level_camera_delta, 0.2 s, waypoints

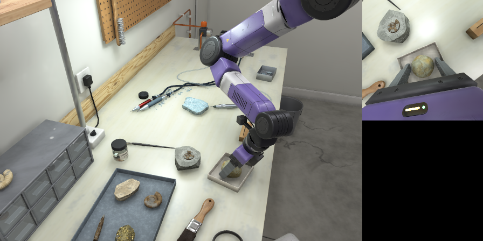R 157 697 706, -31 90 30, 70 0 71, 77. Camera 722, -1 58 81, 100 1 0

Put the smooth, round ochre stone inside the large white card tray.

R499497500500500500500
